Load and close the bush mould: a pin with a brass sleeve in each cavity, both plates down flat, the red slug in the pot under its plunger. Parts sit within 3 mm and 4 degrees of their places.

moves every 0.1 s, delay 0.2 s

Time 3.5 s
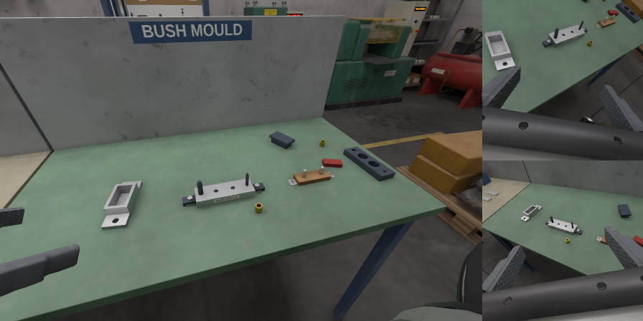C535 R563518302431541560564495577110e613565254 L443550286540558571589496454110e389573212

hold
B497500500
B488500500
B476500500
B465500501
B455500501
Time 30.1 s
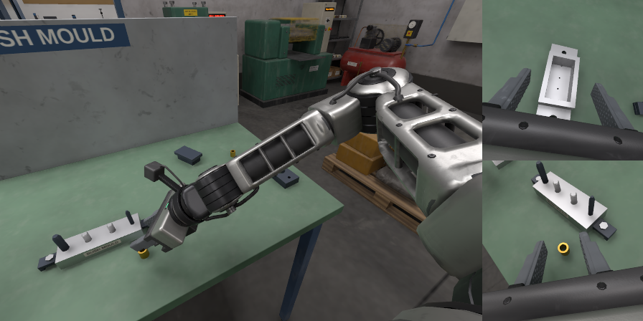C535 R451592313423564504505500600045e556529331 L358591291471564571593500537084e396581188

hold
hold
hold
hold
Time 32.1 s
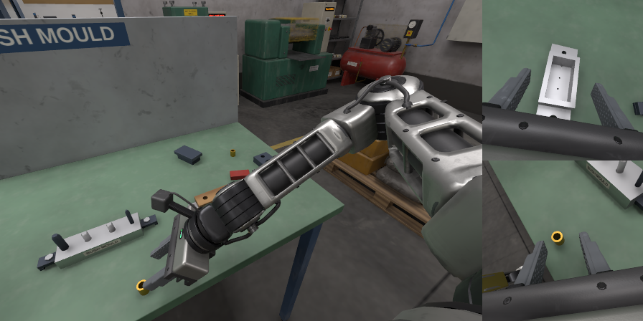C535 R459595296428568491488500599045e559531330 L358591291471564571593500537084e396581188

hold
hold
hold
R497503500
R495507499501499500500
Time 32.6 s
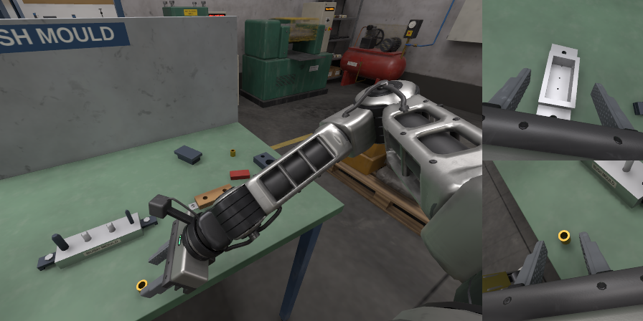C535 R459595294428568491488500599045e559532330 L358591291471564571593500537084e396581188

R491512499
R488515500
R489514499
R491512499
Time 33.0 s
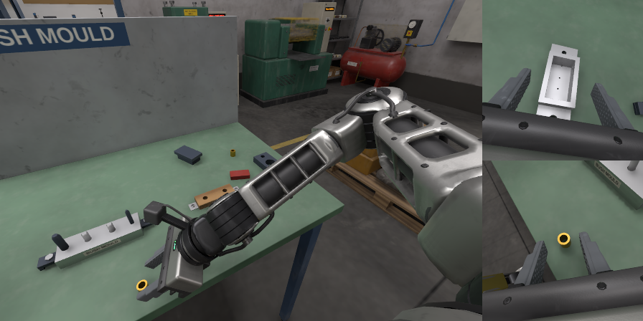C535 R454600294428568491487500599045e554536331 L358591291471564571593500537084e396581188

R493510499e491507500
R494507499
R497504500
R499501500
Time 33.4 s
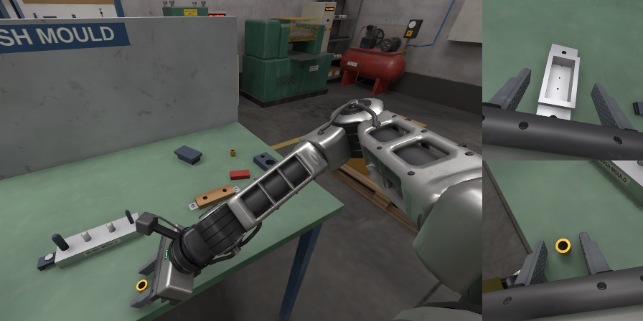C535 R451604294428568491487500599045e550540331 L358591291471564571593500537084e396581188

hold
R500500500500500500460
R500500500500500500460
R500500500500500500460
hold
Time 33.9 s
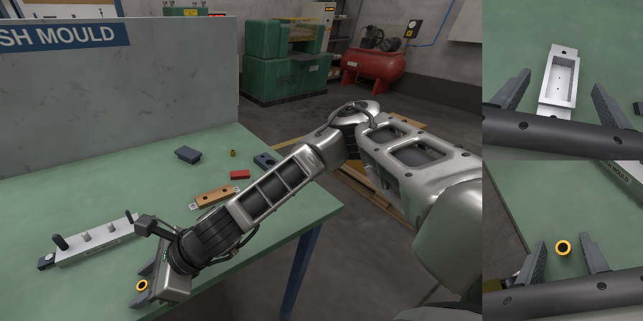C535 R451604294428568491487500599025e550540331 L358591291471564571593500537084e396581188

hold
hold
R498494501500501500500
R495486503
R489476507500503500500
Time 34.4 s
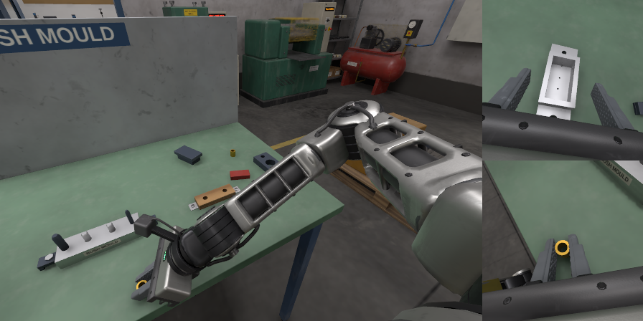C535 R451603294428568491488500599017e550540331 L358591291471564571593500537084e396581188

R482469512500506500500e487475502
R471469518500509500500e477476500
R462475523500511500500e472483499
R458484526500512500500e465492496
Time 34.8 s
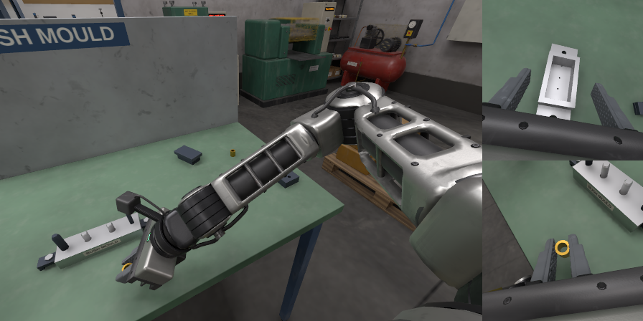C535 R442591299427568498496500600017e543531331 L358591291471564571593500537084e396581188

R456492528500513500500e465498495
R456497529501513501500e464503493
R459501527501513501500e465505491
R468504520500510500500
